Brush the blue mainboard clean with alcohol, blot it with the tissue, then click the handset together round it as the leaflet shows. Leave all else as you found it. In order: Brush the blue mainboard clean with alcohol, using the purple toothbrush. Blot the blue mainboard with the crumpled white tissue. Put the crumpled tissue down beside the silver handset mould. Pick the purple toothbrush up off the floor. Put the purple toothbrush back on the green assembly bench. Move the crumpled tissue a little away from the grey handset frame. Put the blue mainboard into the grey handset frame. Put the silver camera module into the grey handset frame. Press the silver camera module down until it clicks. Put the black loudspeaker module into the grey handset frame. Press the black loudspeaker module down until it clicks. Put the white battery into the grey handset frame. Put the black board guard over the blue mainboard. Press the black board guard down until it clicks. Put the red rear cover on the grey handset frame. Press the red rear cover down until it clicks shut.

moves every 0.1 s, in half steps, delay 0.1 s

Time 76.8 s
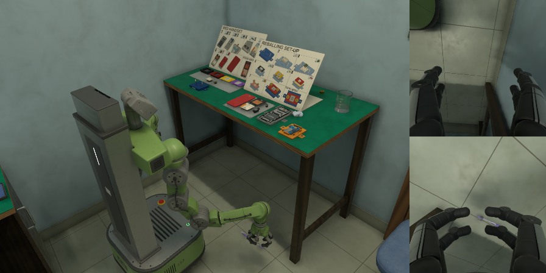C533 R547844513500600500406500534024t518480631i518520630m482520630r482480630e471790514 L397796677500600500433500575126t518574647i518426647m482426647r482574647e387762606

R499526499e500536500 L499526499e500530500
R500520500e500526500 L499518499e500522500
R500512500e500514500 L499510501e500514500
L499504501
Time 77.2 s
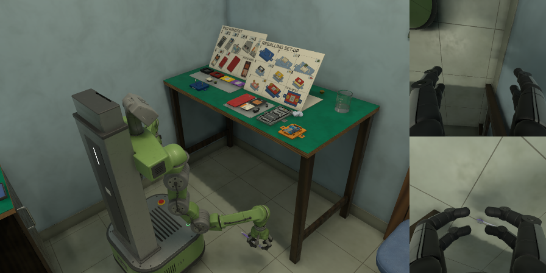C533 R547850513500600500406500534024t518480631i518520630m482520630r482480630e471797514 L397803676500600500433500575126t518574647i518426647m482426647r482574647e387768605

hold
hold
hold
R497504508500510500500
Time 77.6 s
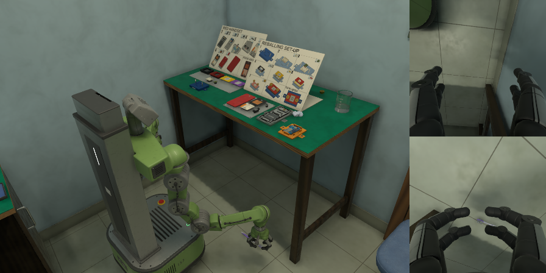C533 R547851513500600500406500534024t518480631i518520630m482520630r482480630e471797514 L397803677500600500433500575126t518574647i518426647m482426647r482574647e387768606

R493508519500524500500
R491516535501544499500
R489520548500560497500
R487524557500572497500
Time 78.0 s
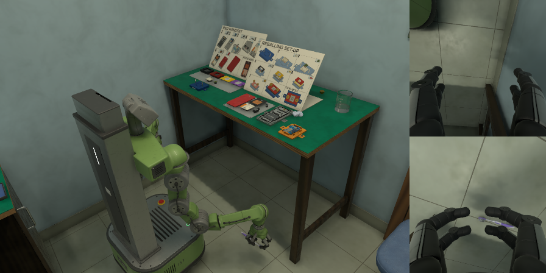C533 R546853518501600501416500554024t518480631i518520630m482520630r482480630e470798515 L397803677500600500433500575126t518574647i518426647m482426647r482574647e387768606

R485526561500578497500
R485528564503582497500
R485528564503582497500
R485528564500582497500
